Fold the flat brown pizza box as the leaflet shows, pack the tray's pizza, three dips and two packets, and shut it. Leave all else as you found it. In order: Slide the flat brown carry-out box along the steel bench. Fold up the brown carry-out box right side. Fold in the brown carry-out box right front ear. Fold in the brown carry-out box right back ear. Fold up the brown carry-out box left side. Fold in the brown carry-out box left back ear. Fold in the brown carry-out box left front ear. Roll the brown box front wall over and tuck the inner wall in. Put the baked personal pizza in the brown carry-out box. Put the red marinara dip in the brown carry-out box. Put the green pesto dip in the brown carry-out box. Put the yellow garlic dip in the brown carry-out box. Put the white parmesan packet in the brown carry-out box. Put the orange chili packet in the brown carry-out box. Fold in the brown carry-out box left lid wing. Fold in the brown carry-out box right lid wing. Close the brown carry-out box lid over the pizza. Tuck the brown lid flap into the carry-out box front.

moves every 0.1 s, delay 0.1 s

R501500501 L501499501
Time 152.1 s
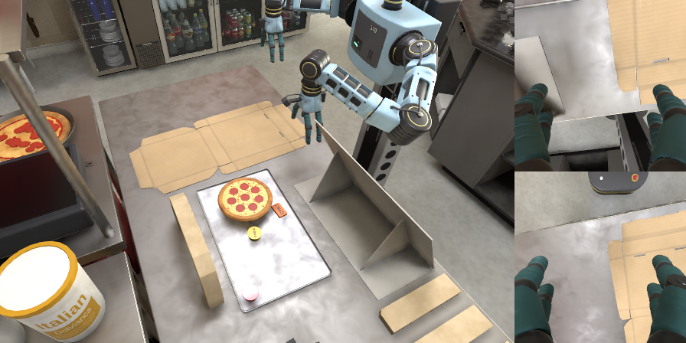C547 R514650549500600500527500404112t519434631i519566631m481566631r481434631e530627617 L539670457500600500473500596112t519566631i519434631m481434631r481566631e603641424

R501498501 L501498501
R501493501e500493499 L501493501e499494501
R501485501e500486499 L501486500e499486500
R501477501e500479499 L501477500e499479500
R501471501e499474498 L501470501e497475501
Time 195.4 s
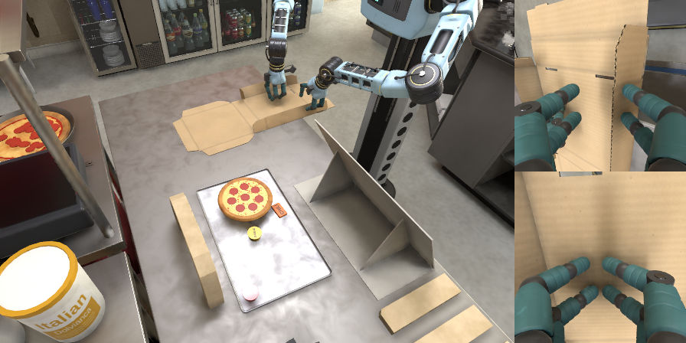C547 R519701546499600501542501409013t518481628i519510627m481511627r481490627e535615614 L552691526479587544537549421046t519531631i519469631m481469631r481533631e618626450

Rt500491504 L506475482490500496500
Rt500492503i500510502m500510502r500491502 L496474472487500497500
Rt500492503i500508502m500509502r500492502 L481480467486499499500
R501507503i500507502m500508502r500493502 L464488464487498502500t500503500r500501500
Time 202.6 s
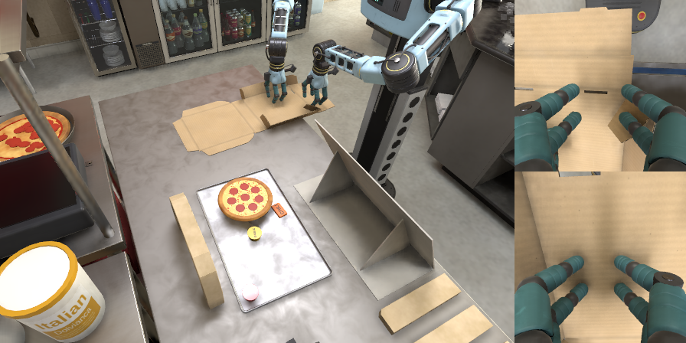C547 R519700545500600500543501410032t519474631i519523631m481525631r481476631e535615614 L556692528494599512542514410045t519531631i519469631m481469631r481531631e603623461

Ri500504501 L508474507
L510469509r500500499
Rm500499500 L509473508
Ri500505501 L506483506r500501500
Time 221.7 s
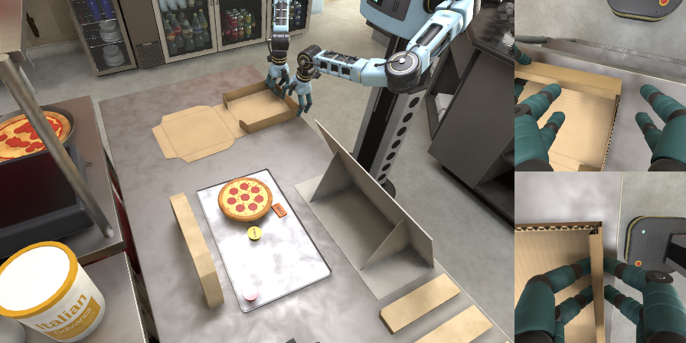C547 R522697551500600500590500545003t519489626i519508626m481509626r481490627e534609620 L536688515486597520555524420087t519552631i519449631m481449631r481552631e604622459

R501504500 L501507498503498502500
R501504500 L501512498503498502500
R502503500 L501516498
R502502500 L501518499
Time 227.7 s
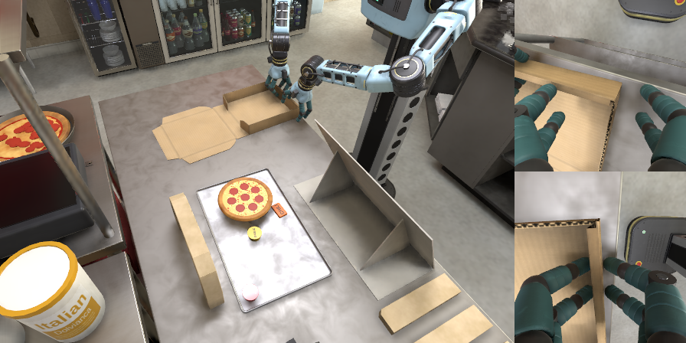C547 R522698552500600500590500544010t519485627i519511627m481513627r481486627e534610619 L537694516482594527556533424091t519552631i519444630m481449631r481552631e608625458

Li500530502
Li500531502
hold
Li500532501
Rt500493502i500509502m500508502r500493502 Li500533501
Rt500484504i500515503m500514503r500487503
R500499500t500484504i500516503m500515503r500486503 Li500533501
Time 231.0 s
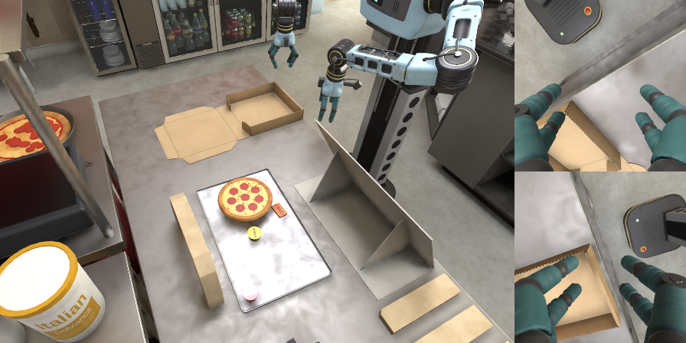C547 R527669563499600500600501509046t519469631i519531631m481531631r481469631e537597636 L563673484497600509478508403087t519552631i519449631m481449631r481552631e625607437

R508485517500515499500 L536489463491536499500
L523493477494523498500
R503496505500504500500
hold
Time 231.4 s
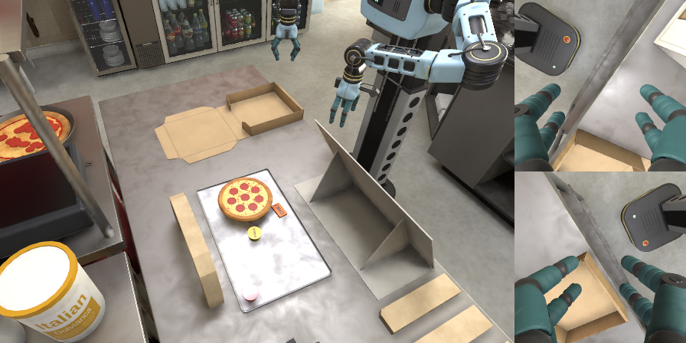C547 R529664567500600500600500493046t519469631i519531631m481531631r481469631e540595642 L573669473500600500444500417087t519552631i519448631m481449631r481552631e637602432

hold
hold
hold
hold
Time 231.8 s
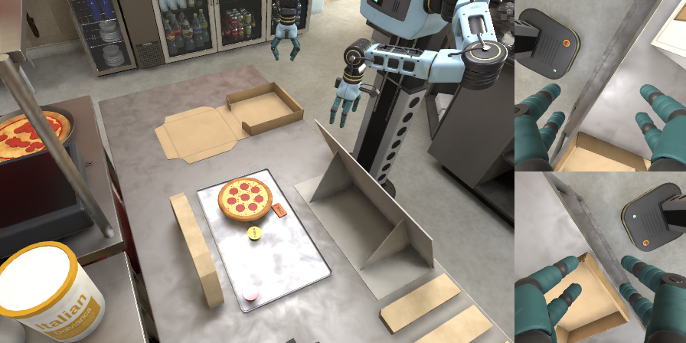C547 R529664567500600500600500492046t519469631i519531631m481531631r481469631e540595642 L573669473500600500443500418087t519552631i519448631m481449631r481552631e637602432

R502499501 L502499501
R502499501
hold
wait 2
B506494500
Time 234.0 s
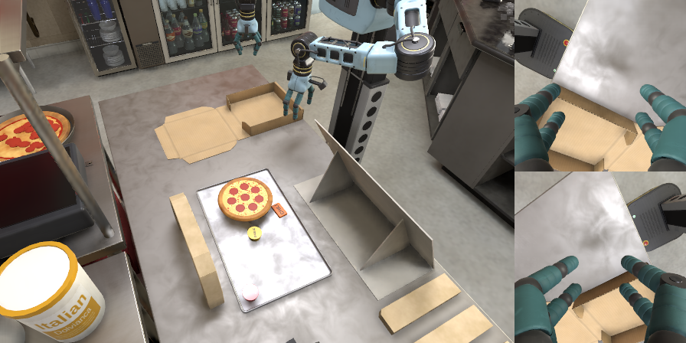C547 R490664578500600500600500493046t519469631i519531631m481531631r481469631e500595653 L534669484500600500444500417087t519551631i519448631m481449631r481551631e599602443

L491503474511460503500t500487500i500512500r500488500
L490503471512456503500t500488500i500512500m500511500r500488500
L488503471512454503500t500488500i500512500m500512500r500488500
L487504471512454503500t500495500i500512500m500512500r500488500
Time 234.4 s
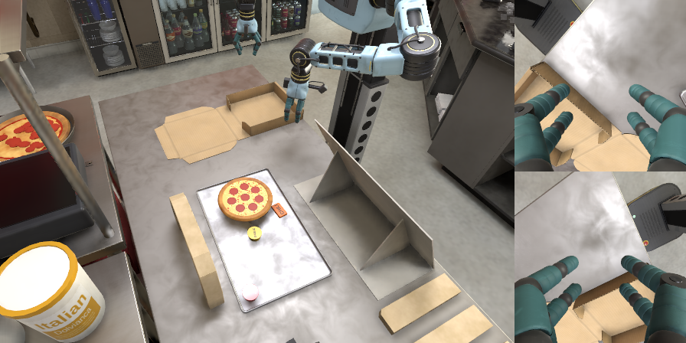C547 R490664578500600500600500493046t519469631i519531631m481531631r481469631e500595653 L531670477496599510478509403062t519538631i519460631m481460631r481540631e603602443

L486504472512454503500t500495500i500505500m500505500r500495500
L487504472512454503500t500497500i500505500m500505500r500495500
L488504472511454505500t500491499i500511498m500512498r500489498
L489504472510454506500t500498500i500503500m500503500r500497500
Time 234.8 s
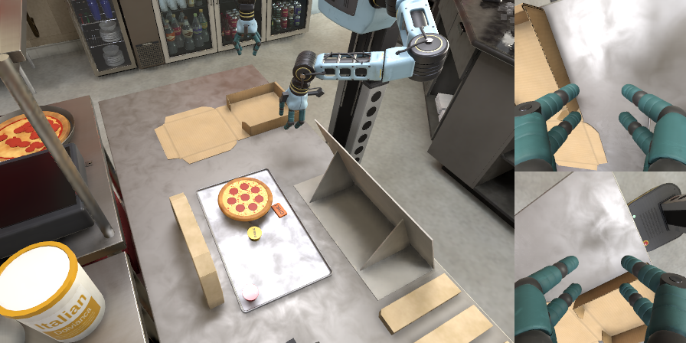C547 R490664578500600500600500493046t519469631i519531631m481531631r481469631e500595653 L525672467484597520535524409044t519530631i519470631m481470631r481530631e608602443

L489504472509455507500t500490498i500515496m500515496r500485496e514497500
L489505473508455508500t500502501i500497501m500496501r500503501e511497500
L488506473507455509500
L488507474505455510500
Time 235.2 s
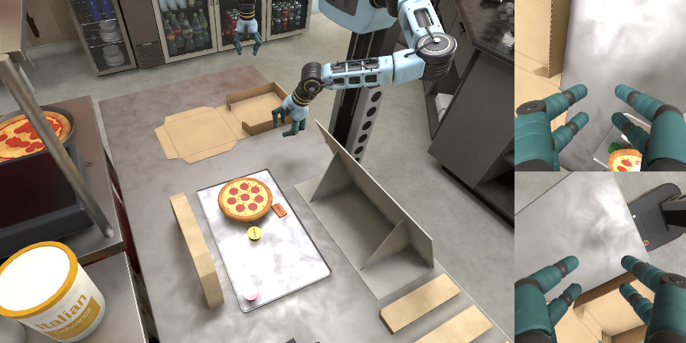C547 R490664578500600500600500493046t519469631i519531631m481531631r481469631e500595653 L521673459470594518569535437027t519523630i519479629m481479630r481521630e611601443

L488507475503455511500t500503500m500496500
L488507475501455512500i500498500r500502500
L487507475500454512500
L487508476498454513500
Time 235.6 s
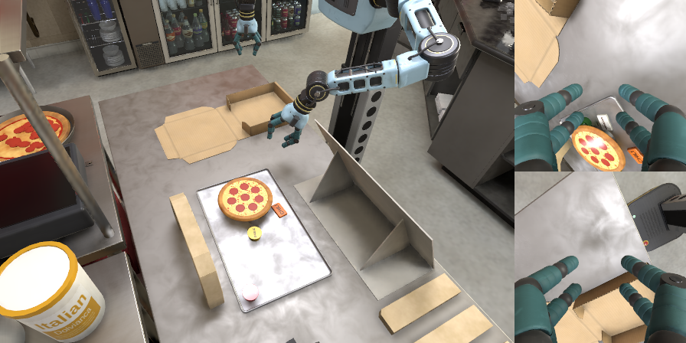C547 R490664578500600500600500493046t519469631i519531631m481531631r481469631e500595653 L516676449454589503587546480040t519528631i519472631m481472631r481527631e614602443

L487509476497454513500
L486509476496454513500
L485508476496454513500
L485508476495454513500e470527510
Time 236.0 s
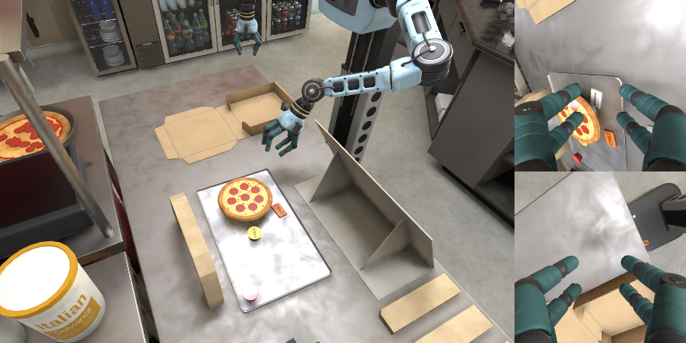C547 R490664578500600500600500493046t519469631i519531631m481531631r481469631e500595653 L511679439449581472576558529041t519528631i519472631m481472631r481528631e609609445

L485508476495454513500e464528513
L485507477495456513500e461527515
L490505484496468509500
L495502492497482505500
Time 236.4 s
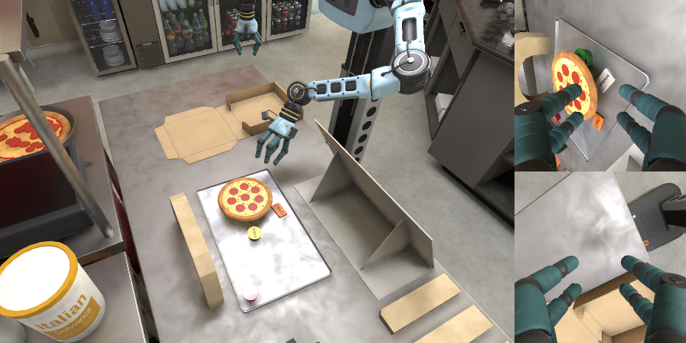C547 R490664578500600500600500493046t519469631i519531631m481531631r481469631e500595653 L506682431458574448549567555041t519528631i519472631m481472631r481528631e601616448

hold
hold
hold
hold
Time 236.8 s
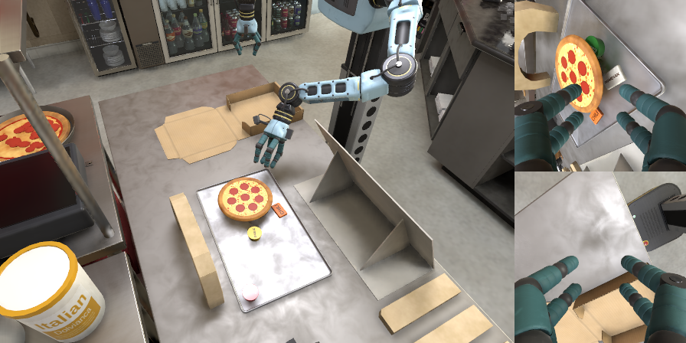C547 R490664578500600500600500493046t519469631i519531631m481531631r481469631e500595653 L505682429463571440537570561041t519528631i519472631m481472631r481528631e597619450

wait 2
L500499501
L500499501
hold
L500499500
hold
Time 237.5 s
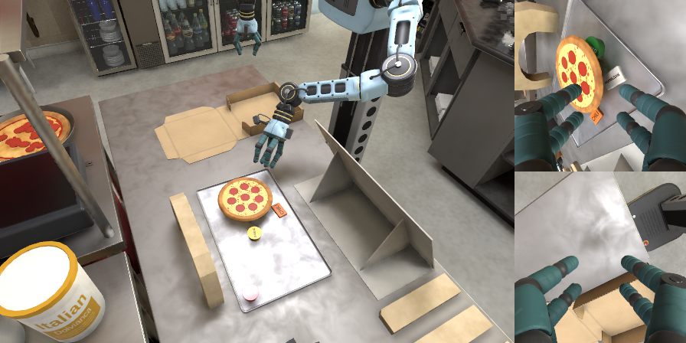C547 R490664578500600500600500493046t519469631i519531631m481531631r481469631e500595653 L505682429463571440537571561041t519528631i519472631m481472631r481528631e597619450

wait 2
L494512489
L488524478
L484529472
L485524472
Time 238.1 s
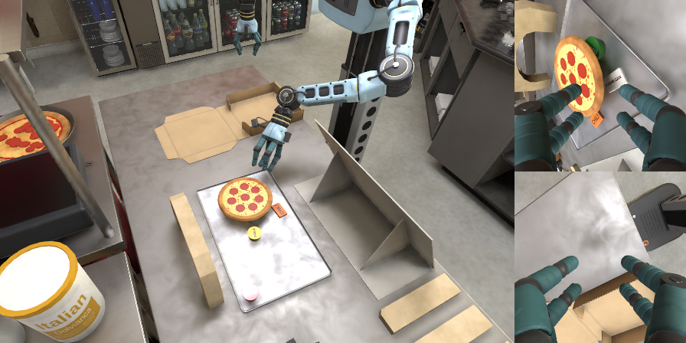C547 R490664578500600500600500493046t519469631i519531631m481531631r481469631e500595653 L502687425464571440537570561041t519528631i519472631m481472631r481528631e592621452

L486515473
L487508475
L491503482
hold
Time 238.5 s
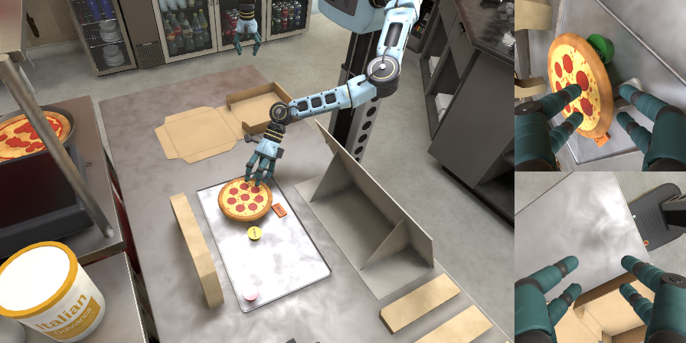C547 R490664578500600500600500493046t519469631i519531631m481531631r481469631e500595653 L497692416464571440537570561041t519528631i519472631m481472631r481528631e587623455

hold
hold
hold
Lt500495500i500505500m500504500r500499500
hold
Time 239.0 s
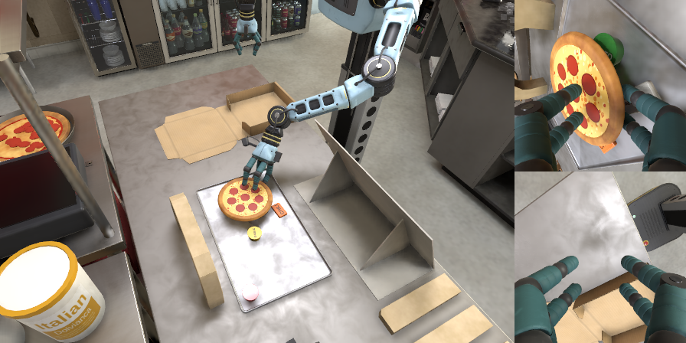C547 R490664578500600500600500493046t519469631i519531631m481531631r481469631e500595653 L496693414463571440537571561041t519528631i519472631m481472631r481529631e586623456

Lt500498500i500505500m500504500
Lt500502500i500505500m500504500
Li500505500m500504500
Li500505500m500504500
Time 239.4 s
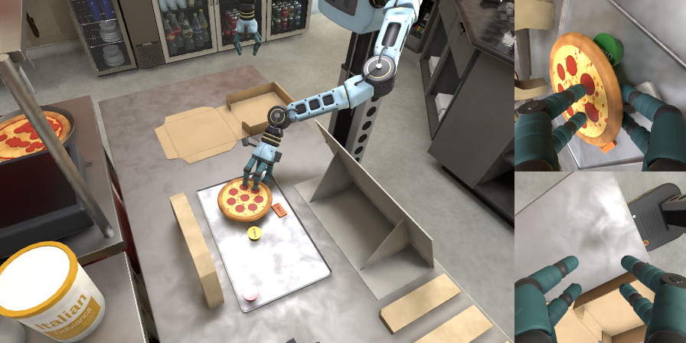C547 R490664578500600500600500493046t519469631i519531631m481531631r481469631e500595653 L496693414463571440537571560033t519527631i519479631m481477631r481528631e586623456

Li500505500m500504500
Li500505500m500504500
Li500505500m500504500
Li500505500m500504500
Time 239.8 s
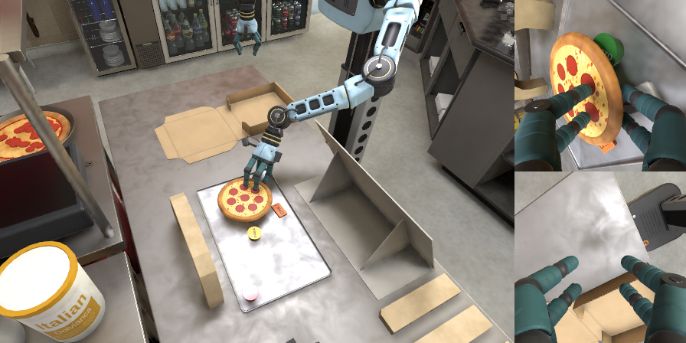C547 R490664578500600500600500493046t519469631i519531631m481531631r481469631e500595653 L496693414463571440537571561028t519528631i519484631m481482631r481528631e586623456

Li500505500m500504500
Li500505500m500504501
Li500501500m500501501
Lt500496499i500505498m500503499r500494499
Lt500493498i500510495m500507496r500489497
Lt500491498i500514494m500511495r500485496
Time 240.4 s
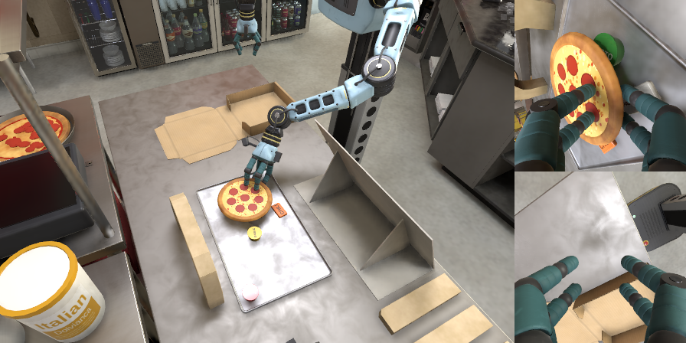C547 R490664578500600500600500493046t519469631i519531631m481531631r481469631e500595653 L496693414463571440537571560023t519527631i519487631m481486631r481527631e586623455

L501499501498500501500
L502497503489500506500m500508497r500489498
L503495504479500512500i500513494r500491498
L504492504472500516500i500511495r500493498
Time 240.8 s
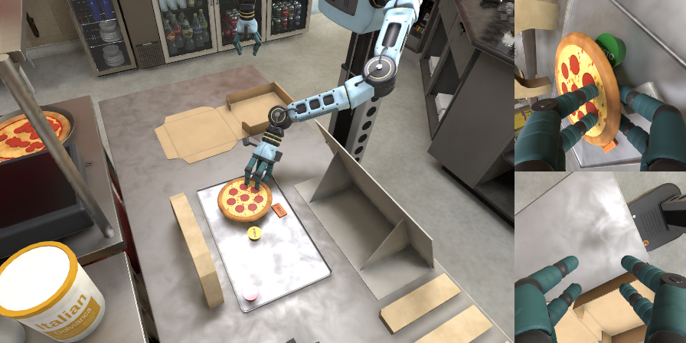C547 R490664578500600500600500493046t519469631i519531631m481531631r481469631e500595653 L496692415461565435534576556015t519522630i519491630m481490629r481521630e587623456

L503488504469500518500i500508496e502517512
L502482504468501519500t500495499i500507498m500505499r500492498e497516513
L500476505468501519500t500494499m500505499e493513514
L501466506473501516500i500506499
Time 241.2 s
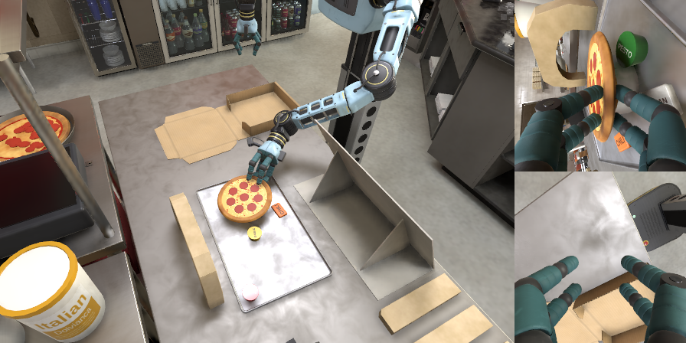C547 R490664578500600500600500493046t519469631i519531631m481531631r481469631e500595653 L497688415451532419517595527007t519519629i519496628m481494628r481517629e589628459

L501458510479503513500i500507497m500506498
L502458524486508509500i500509496m500507497
L504465541492513506500
L505474557495518503500m500508496
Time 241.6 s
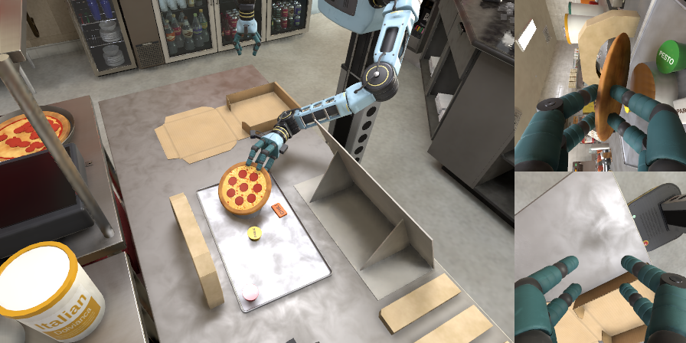C547 R490664578500600500600500493046t519469631i519531631m481531631r481469631e500595653 L496674421442506419503600505007t519517629i519495630m481493629r481516629e592629457

L506480567497521502500e523492489
L506485572498523501500e520492491
L507490574499523501500e516494493
L508493575499524501500
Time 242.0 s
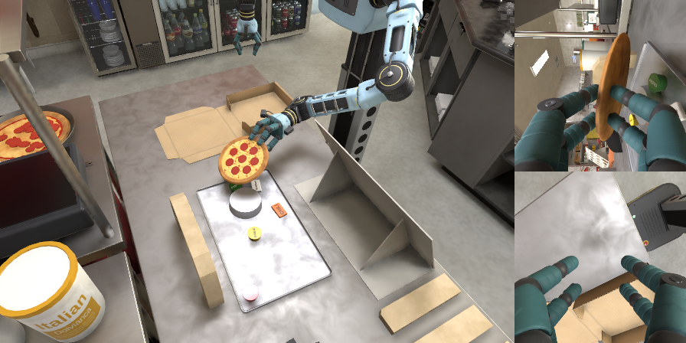C547 R490664578500600500600500493046t519469631i519531631m481531631r481469631e500595653 L498669441426504432503600503006t519517629i519495630m481493629r481516629e598626454

L509495575499524501500
L510496575499523501500
L510497575500523501500
L511499574500523501500e502503502
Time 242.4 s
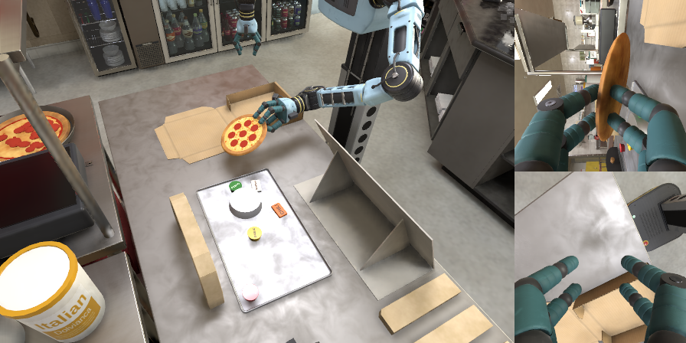C547 R490664578500600500600500493046t519469631i519531631m481531631r481469631e500595653 L502668469410504456504600502006t519517629i519495630m481493629r481516629e604626453

L512499573500522501500
L512499571499522501500
L513499570499521501500
L514499568499521501500
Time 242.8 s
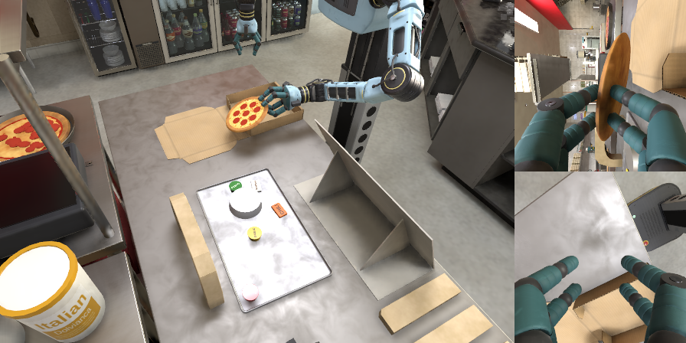C547 R490664578500600500600500493046t519469631i519531631m481531631r481469631e500595653 L505668490403504476504600501006t519517629i519495630m481493629r481516629e604627454

L515500567500520501500r500496500e494507506
L514503563500519500500
L512510556500518498500
L508525540500513492500
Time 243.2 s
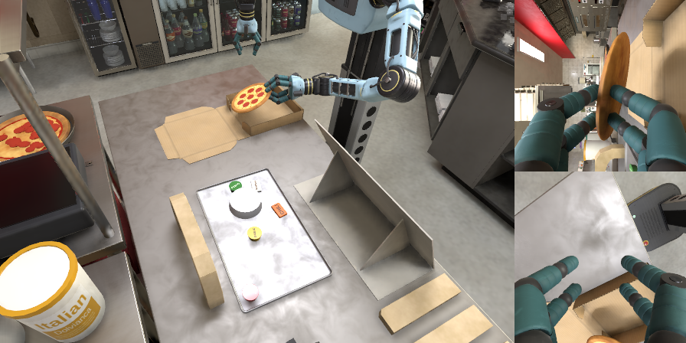C547 R490664578500600500600500493046t519469631i519531631m481531631r481469631e500595653 L510668511400504498504600500006t519517629i519495630m481493629r481516629e603630456

L505538523500508487500
L503538510499503483500
L503529504499501480500
L505522501499501475500e493491493
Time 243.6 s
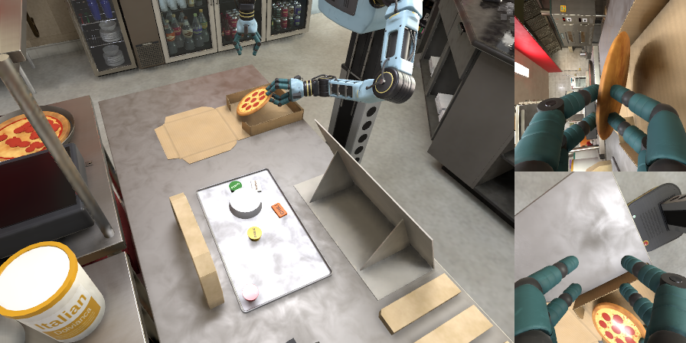C547 R490664578500600500600500493046t519469631i519531631m481531631r481469631e500595653 L511681519403522506521598498006t519517629i519495630m481493629r481516630e601633459

L508520500499501469500e488486490
L510522500499501466500e483484490
L510522501499501466500
L508516502499501475500i500505497m500503498r500493497
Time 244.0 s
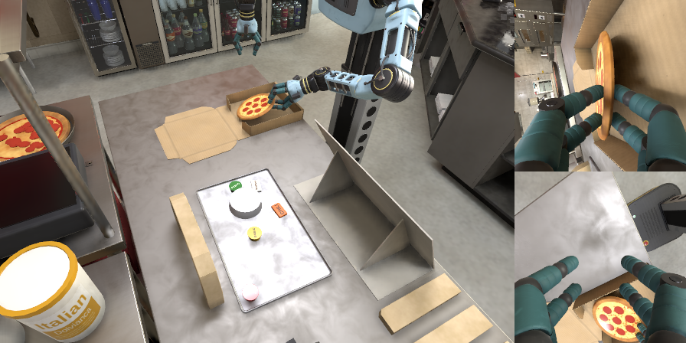C547 R490664578500600500600500493046t519469631i519531631m481531631r481469631e500595653 L513688519413550506550587497005t519519630i519498628m481496628r481518631e598630457

hold
L504503501500500494500t500494498i500503499m500500501
hold
L501500500500500499500
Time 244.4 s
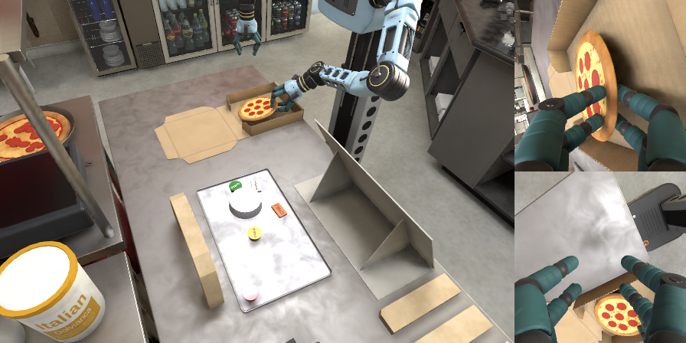C547 R490664578500600500600500493046t519469631i519531631m481531631r481469631e500595653 L515691519423564505564577496005t519519630i519498628m481497627r481518630e594627456

hold
L501499500500500499500
L501499500i500502500r500492497
hold
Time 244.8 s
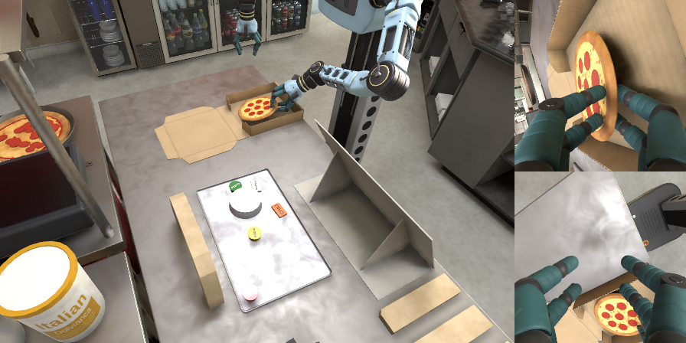C547 R490664578500600500600500493046t519469631i519531631m481531631r481469631e500595653 L515691519423564505564577496005t519519630i519499628m481497628r481518630e594627456

L501500500
hold
hold
L502500500
Lt500493497i500501500r500491496
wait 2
L497504500500500494500t500497499i500501500m500500501r500496498
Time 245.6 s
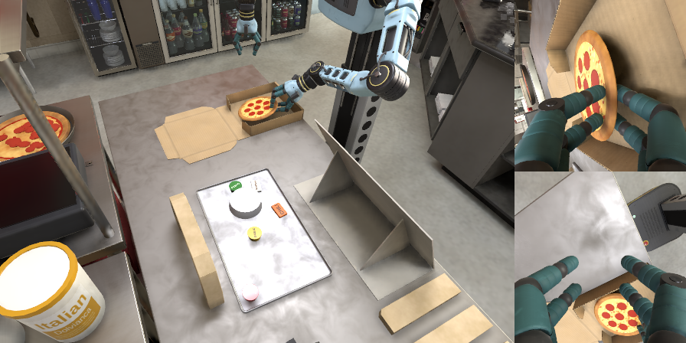C547 R490664578500600500600500493046t519469631i519531631m481531631r481469631e500595653 L515692519424564505564577496005t519519630i519498628m481496628r481517630e594627456

L493508500499500488500t500501500m500501500r500501500
L492511500499500484500t500503500i500498500m500498500r500503500
L493511500499500482500t500504500i500495500m500495500r500504500
L498508501499500480500t500509500i500481502m500481502r500508500
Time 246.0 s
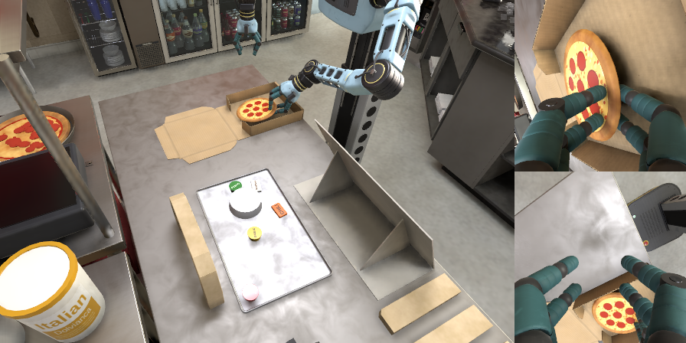C547 R490664578500600500600500493046t519469631i519531631m481531631r481469631e500595653 L514695519432573505573568495009t519523631i519498627m481496627r481522631e590627456

L503506500499500477500t500509500i500472503m500475503r500508500e472486502
L506503500499500476500t500509500i500473503m500477503r500508500e472484503
L508503500499500475500t500504501i500487502m500489502r500506500
L508503500499500476500t500504501i500497501m500497501
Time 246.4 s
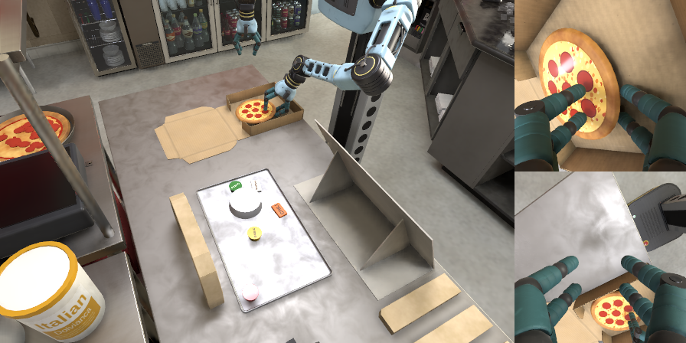C547 R490664578500600500600500493046t519469631i519531631m481531631r481469631e500595653 L514697519452587503587549494041t519530630i519473630m481474630r481529631e582623458

L508500500499500477500t500500501m500502500r500499500
L505483501500501479500t500496500i500507499m500507499r500492499
L501463500500501482500t500492498i500512497m500512497r500486497
L501450496499504484500t500490498i500514497m500513497r500485497
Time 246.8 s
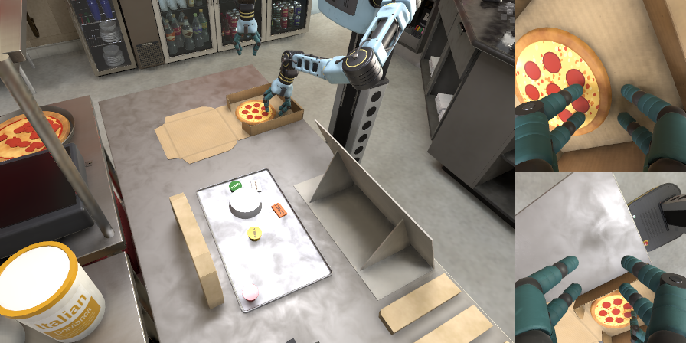C547 R490664578500600500600500493046t519469631i519531631m481531631r481469631e500595653 L516693519477597502597523493035t519527631i519477630m481477630r481525630e573617460

L504449489498509486500t500500501i500496501m500495501r500502501
L511455477497520489500t500503501m500491502r500507502e503469484
L518463464497531492500e517468477
L523468455497538495500
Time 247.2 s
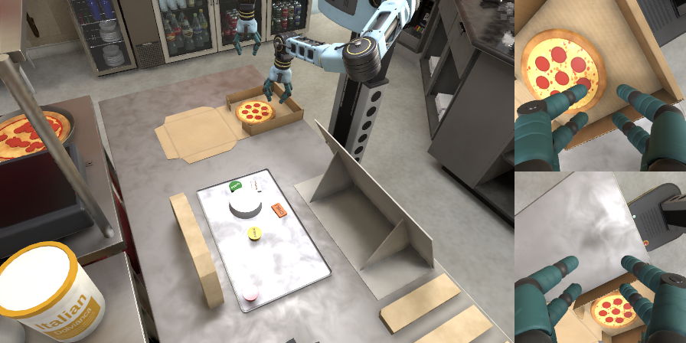C547 R490664579500600500600500493046t519469631i519531631m481531631r481469631e500595653 L519678513491600502596509475036t519527631i519475631m481475631r481525631e573608455

L526471451498542496500
L526472450498543496500
L526472450497544496500
L526472450497544496500
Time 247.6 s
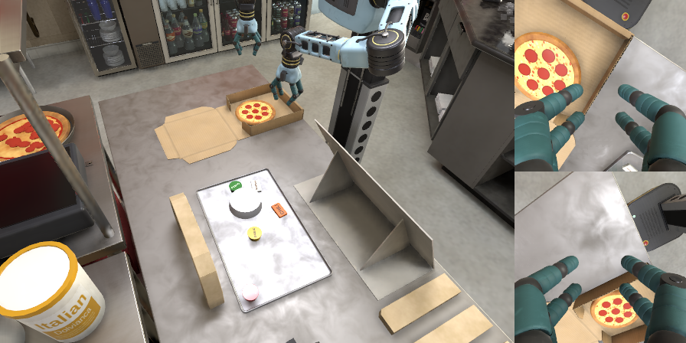C547 R490664578500600500600500493046t519469631i519531631m481531631r481469631e500595653 L527669497496600502574505433038t519527631i519473631m481473631r481527631e586599446

L525474452497541496500
L519481465498530497500
hold
hold
